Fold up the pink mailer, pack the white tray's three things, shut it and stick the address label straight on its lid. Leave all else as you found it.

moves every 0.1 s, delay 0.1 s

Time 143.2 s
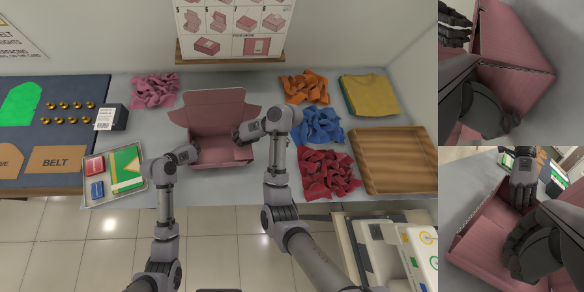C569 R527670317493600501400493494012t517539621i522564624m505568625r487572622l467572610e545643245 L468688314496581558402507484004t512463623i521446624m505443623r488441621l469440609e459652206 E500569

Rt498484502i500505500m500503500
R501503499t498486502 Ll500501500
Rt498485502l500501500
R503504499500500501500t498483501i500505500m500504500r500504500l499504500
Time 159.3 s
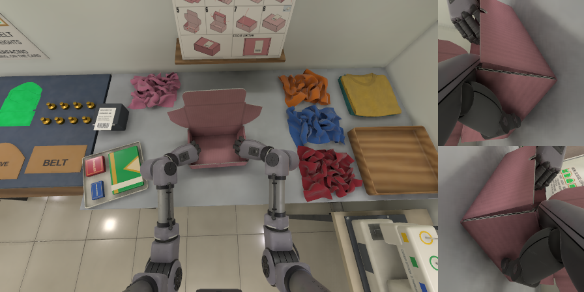C569 R528686319492579560401489501016t514538622i522568624m505569625r487569621l468567610e545652214 L469688314497581559402508484004t511466624i521449623m505446623r488444621l469440609e460652206 E500569

R503502500499500499500t501503499i500497500m500498499r500499500
R502502500498500500500t500499500i500501500m500501500r500501500l500501500
R502502500498500500500
R501502500498500500500t500499500r500501500l500501500
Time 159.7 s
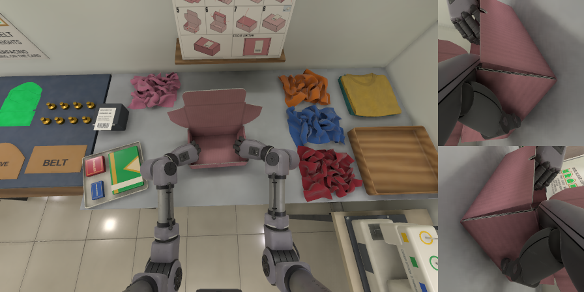C569 R528686319492580559401489501019t514537622i523570625m505571625r487570621l468568610e545652214 L469688314497581559402508484004t511466624i521449623m505446623r488444621l469440609e459652206 E500569

R501502500498500500500i500499500m500499500
R501502500498500500500t501494503i500503501r500501501l500499500 Lt506472488i499518490
Rt501497502
Rm500499500
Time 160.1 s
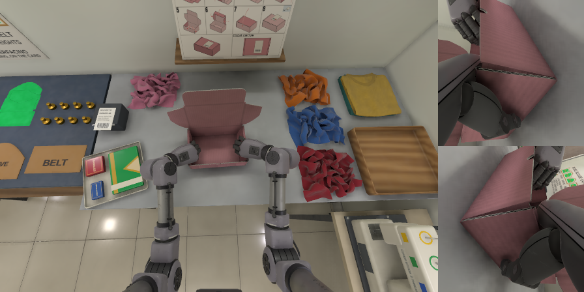C569 R528686319491582557401489500024t515533624i523572625m505571626r487572622l467568610e546652215 L469688314497581559402508484004t511466624i521449623m505446623r488444621l469440609e459652206 E500569

R501502499501501499500t500503500
R501502499502501499500
hold
R501502499501500500500t500502500
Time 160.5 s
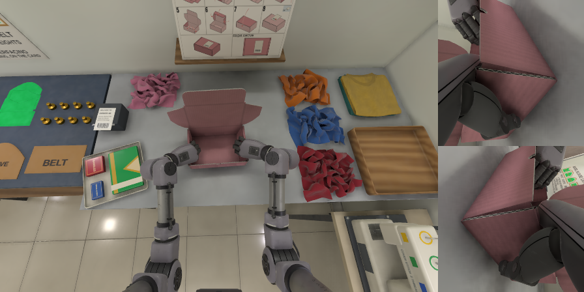C569 R528686319492581559401490501023t515535624i523574625m505572626r487572622l467569610e545652214 L469688314497581559402508484003t511466624i521449623m505446623r488444621l469440609e459652206 E500569

R501502499502500500500t500502500
Rt500502500
R501501499501501499500t500502500
Rt500502500
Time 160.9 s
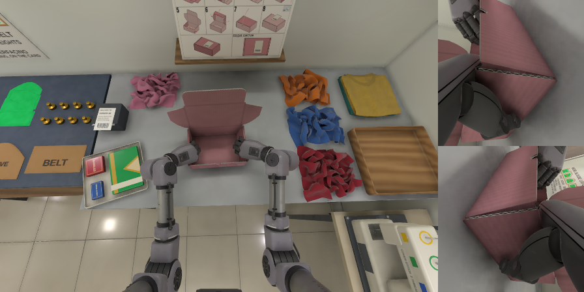C569 R528687319492579560401490501021t515537624i523574625m505572626r487572622l467569610e545653213 L469688314497581559402508484004t511466624i521449623m505446623r488444621l469440609e459652206 E500569

Rt500502500
R501501500t500499500l500499500
R500501500499500500500t500502499i500498500r500499500
Rt500501500i500499500m500499500
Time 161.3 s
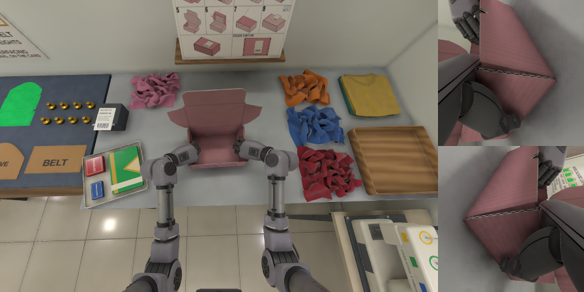C569 R528687319493579561400490501021t515537624i523574625m505572626r487572622l467569610e545652213 L469688314497581559402508484004t511466624i521449623m505446623r488444621l469440609e459652206 E500569

R500501500498499501500t500499500i500501500m500501500r500501500l500501500
R500500500497499501500
R500500500t500498500i500498500m500498499r500499500l500499500
Ri500495500m500498499
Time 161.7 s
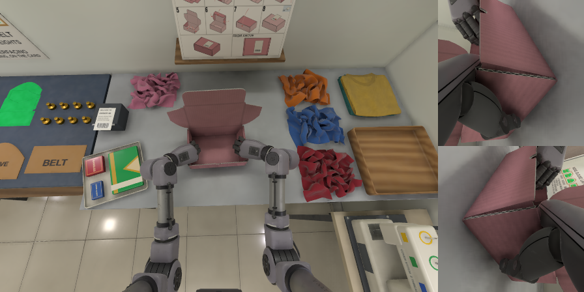C569 R528687319492581558401489500022t515536624i523574625m505573626r487573622l467570610e546652215 L468688314497581559402508484004t511466624i521449623m505446623r488444621l469440609e459652206 E500569

Rt500498500
Rt501504498i500497499m500498499r500498499
R500501499501500500500t502516494i499492498m500495499r500497499l500498499
Rt503526489i499486496m500492498r500496499l500497499
R500500500501501500500t503526488i499485496m500492498r500496499
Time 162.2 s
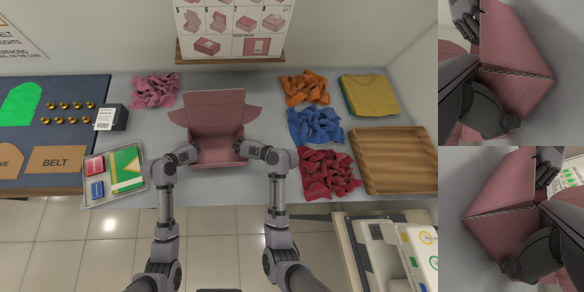C569 R528687319492580559401489500018t515538623i523571625m505571625r487571622l467568609e545652214 L468688314497581559402508484004t511466624i521449623m505446623r488444621l469440609e459652206 E500569

R500500500r500496499l500498500 Lt507472489i499519489r500504499
R500500500501501500500m500492498r500496499l500498500
Rl500498500
R500501500501500499500r500496499
